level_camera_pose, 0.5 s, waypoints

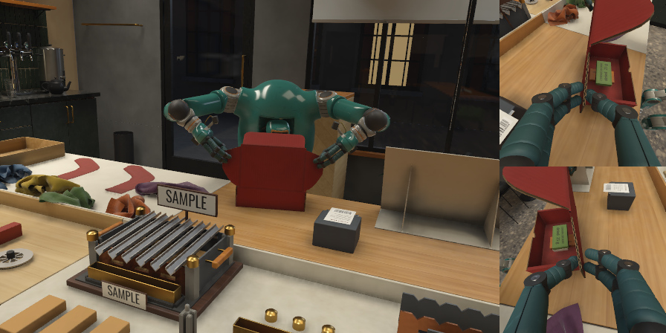R -68 348 1385, 74 65 -16, -21 0 -98, 6, tips 0 -13 145, 12 11 146, -12 8 147. L 253 345 1355, -76 64 1, 1 0 100, 1, tips 0 10 146, 12 -7 147, -12 -8 147. Base. Camera 530, 1 26 96, 100 -4 0
R483587596574565484479500402006t500500500i500500500m500500500 L563586589424564501501500600001t500500500i500500500m500500500 B500500500

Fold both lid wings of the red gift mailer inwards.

R485587602560564453440498420004t500498500i500493500m500498500 L562587596430564468459501591000t500487494i500510495m500513494
